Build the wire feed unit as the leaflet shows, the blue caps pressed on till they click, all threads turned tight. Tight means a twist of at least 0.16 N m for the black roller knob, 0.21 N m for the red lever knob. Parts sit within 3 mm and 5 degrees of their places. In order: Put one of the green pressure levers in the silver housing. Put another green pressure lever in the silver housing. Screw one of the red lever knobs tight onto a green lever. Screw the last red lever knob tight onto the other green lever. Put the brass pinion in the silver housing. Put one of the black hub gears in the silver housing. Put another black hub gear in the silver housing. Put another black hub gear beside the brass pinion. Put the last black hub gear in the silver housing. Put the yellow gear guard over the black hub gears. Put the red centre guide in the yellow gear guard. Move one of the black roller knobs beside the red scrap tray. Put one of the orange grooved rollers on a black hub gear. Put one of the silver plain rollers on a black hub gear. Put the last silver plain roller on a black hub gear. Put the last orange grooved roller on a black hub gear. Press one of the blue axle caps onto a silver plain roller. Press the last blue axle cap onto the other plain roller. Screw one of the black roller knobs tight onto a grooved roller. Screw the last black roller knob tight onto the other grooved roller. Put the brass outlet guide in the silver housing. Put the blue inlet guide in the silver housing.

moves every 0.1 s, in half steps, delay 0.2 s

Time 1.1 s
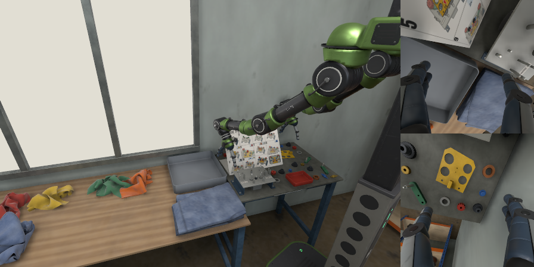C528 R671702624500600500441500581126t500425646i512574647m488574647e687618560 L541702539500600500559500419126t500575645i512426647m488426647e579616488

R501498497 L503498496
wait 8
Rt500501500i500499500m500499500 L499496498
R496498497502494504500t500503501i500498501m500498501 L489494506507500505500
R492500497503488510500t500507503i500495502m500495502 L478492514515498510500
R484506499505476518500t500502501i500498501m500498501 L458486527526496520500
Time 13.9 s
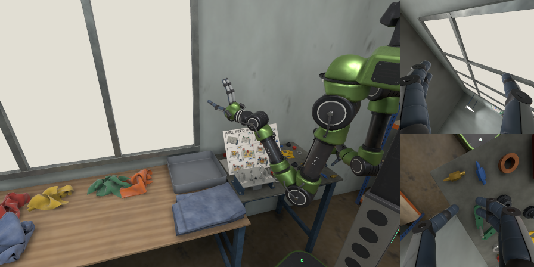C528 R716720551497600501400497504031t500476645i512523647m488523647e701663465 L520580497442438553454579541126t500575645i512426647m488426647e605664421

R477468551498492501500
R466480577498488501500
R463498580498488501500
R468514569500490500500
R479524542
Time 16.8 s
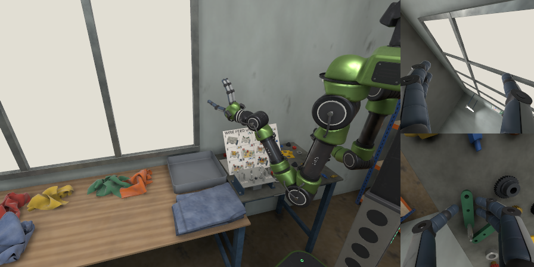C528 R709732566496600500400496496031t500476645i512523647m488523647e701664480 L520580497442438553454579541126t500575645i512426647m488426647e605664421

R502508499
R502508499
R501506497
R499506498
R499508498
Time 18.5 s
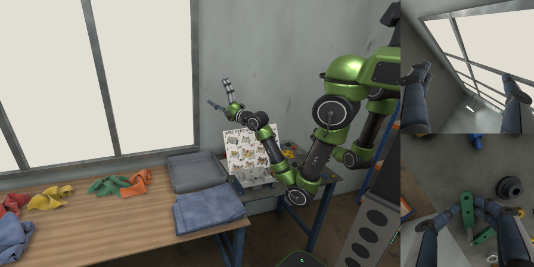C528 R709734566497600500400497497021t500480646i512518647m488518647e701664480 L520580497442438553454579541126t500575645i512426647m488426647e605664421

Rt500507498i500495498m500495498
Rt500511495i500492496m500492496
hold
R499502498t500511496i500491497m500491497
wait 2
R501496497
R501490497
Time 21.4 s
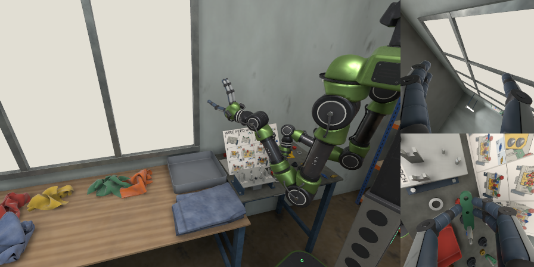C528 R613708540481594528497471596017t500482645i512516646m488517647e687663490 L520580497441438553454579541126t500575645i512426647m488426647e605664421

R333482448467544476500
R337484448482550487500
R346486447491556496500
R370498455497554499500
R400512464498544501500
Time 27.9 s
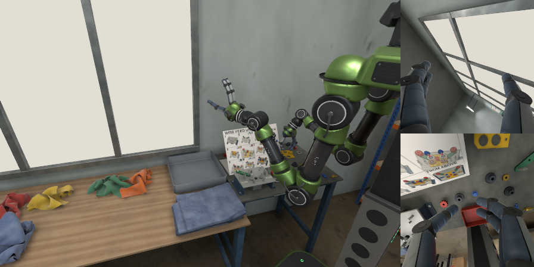C528 R651696565503600498600497505033t500474646i512525647m488524647e698664490 L520580497442438553454579541126t500575645i512426647m488426647e605664421

R655560572504550498500
R654562570504550498500
R649562569504548498500
R642560563502546499500
R616558554502538499500
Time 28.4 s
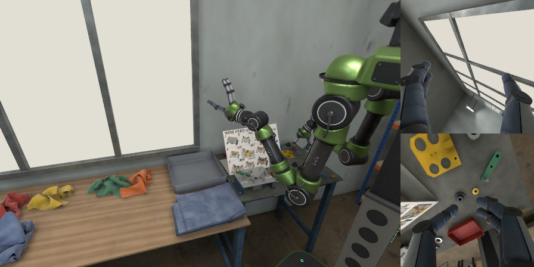C528 R682707579502600498596497471033t500474646i512525647m488525647e701664490 L520580497442438553454579541126t500575645i512426647m488426647e605664421

R589554541502528499500
R555546523503518496500
R529538512
hold
R504512500
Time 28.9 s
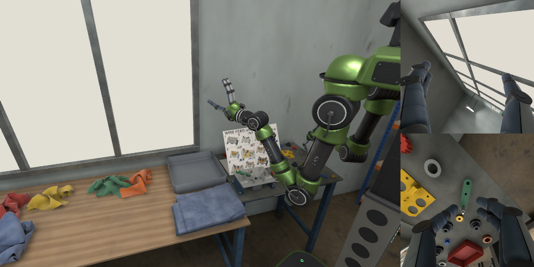C528 R701718587502600497587497451033t500474646i512525647m488525647e703663494 L520580497442438553454579541126t500575645i512426647m488426647e605664421

hold
hold
hold
hold
hold
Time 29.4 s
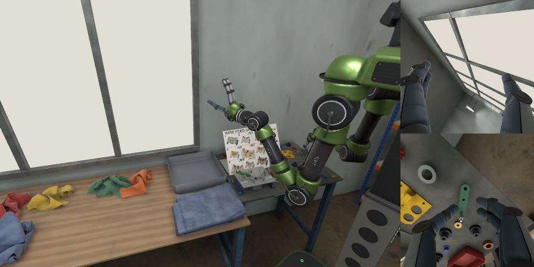C528 R702721588503600498586496450033t500474646i512525647m488525647e703663494 L520580497442438553454579541126t500575645i512426647m488426647e605664421

hold
R499498498
R498498496
hold
hold
R499498498
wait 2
R498514501
R496532505501500502500
R496550505
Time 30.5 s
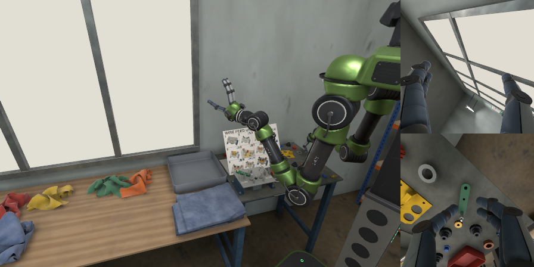C528 R702721587503600498586496450033t500474646i512525647m488525647e703663494 L520580497442438553454579541126t500575645i512426647m488426647e605664421

R496558502
R499554498
R499544498
R499532498
R499522498500500500500t500505500i500496500m500495500
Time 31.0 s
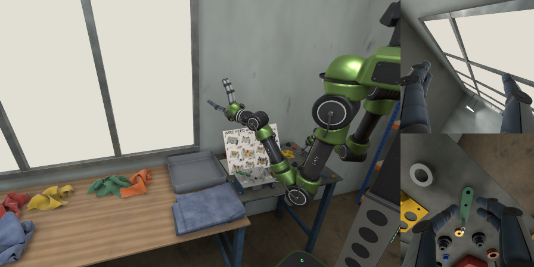C528 R701730588503600498586497450033t500474646i512525647m488525647e703663496 L520580497442438553454579541126t500575645i512426647m488426647e605664421

R501512497t500513500i500488500m500487500
R502504499500502500500t500513500i500488500m500487500
R503504496500500500500t500502499i500499499m500498499
R503504496t500503497i500498498m500499498
Rt500508496i500494497m500496497
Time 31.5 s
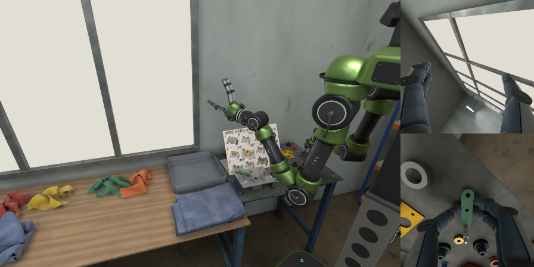C528 R701733588502600498586497450019t500482647i512518648m488516648e703663496 L520580497442438553454579541126t500575645i512426647m488426647e605664421

Rt500510496i500492497m500494497
Rt500509497
Rt500509497i500492497m500494498
hold
hold
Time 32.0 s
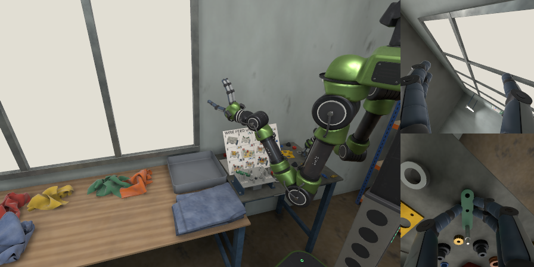C528 R701734588502600498587497450018t500483645i512518646m488516646e703663496 L520580497442438553454579541126t500575645i512426647m488426647e605664421

R502496499
R499490498
R495470496
R484448490
R451432471500498500500
R413426451
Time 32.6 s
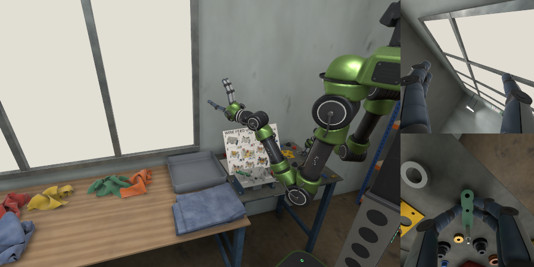C528 R700731588503600498586497450018t500483645i512518646m488517646e703663495 L520580498442438553454579541126t500575645i512426647m488426647e605664421

R379434433500496500500
R360442422
R353452417500496500500
R350454416
R350456416498496501500
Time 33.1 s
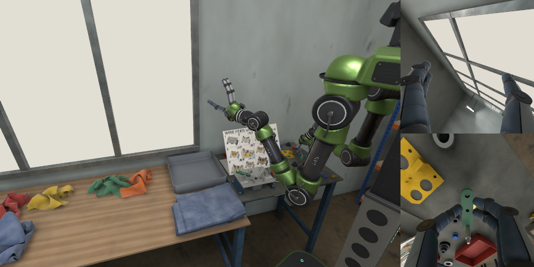C528 R678718577503600498587496452018t500483645i512518646m488517646e700664483 L520580497442438553454579541126t500575645i512426647m488426647e605664421

R350456416
R350456416498496501500
R350456416
R347456415498496501500
R348456417
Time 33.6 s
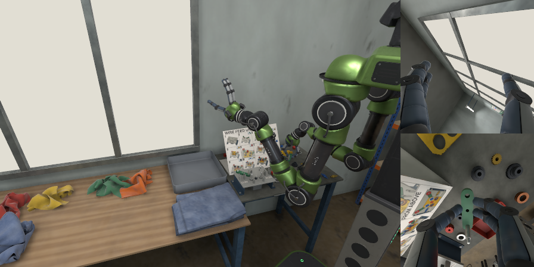C528 R648710561504600498589495454018t500483645i512518646m488517646e701664479 L520580497442438553454579541126t500575645i512426647m488426647e605664421

R348456417498496501500
R348456417498496501500
R348456417499488503500
R353460417498480505500
R364482422497476506500
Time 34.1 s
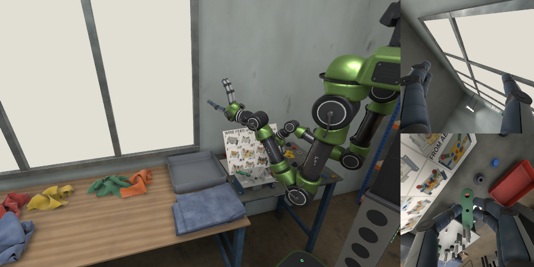C528 R617702546505600498590495457018t500483645i512518646m488517646e694664485 L520580497441438553454579541126t500575645i512426647m488426647e605664421

R384508434497478506500
R421538453496484505500
R457556473
R484556490496498502500
R496546497
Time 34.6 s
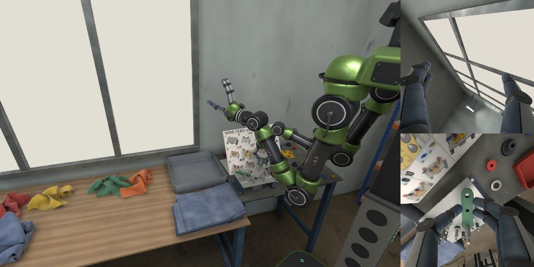C528 R595703535503600496595496469018t500483645i512518646m488517646e684662489 L520581497441438553454579541126t500575645i512426647m488426647e605664421

hold
R502514499
hold
hold
hold
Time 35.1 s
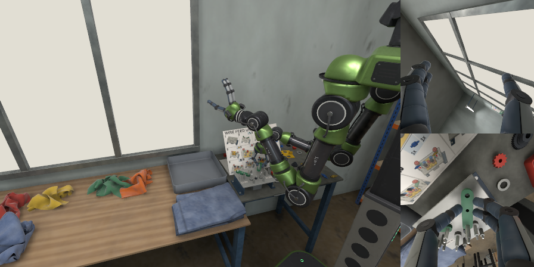C528 R594710535502600495595497468018t500483645i512518646m488517646e685662489 L520580497442438553454579541126t500575645i512426647m488426647e605664421

hold
hold
hold
hold
R504498500
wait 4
R502498499500506500500
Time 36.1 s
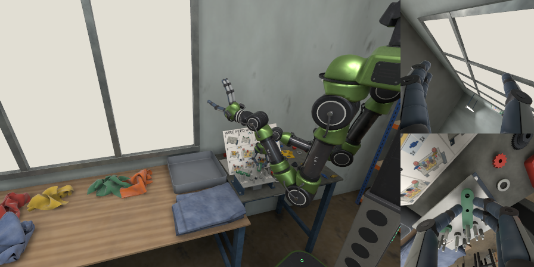C528 R594710535502600495595497468018t500483645i512518646m488517646e685663489 L520580497442438553454579541126t500575645i512426647m488426647e605664421

R502500499499512498500
R503500501
hold
hold
R502498499
hold
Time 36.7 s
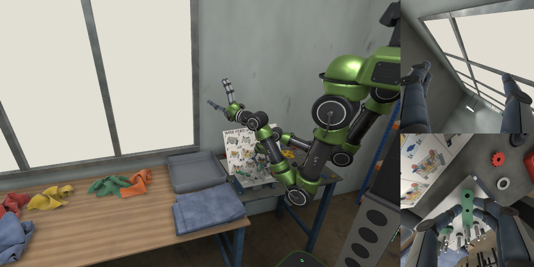C528 R595710535503600495593496464018t500483645i512518646m488517646e685663489 L520580497442438553454579541126t500575645i512426647m488426647e605664421

hold
R502498499
hold
hold
R503498501i500491497
R503500501500502500500
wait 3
R502494499
R502490499
hold
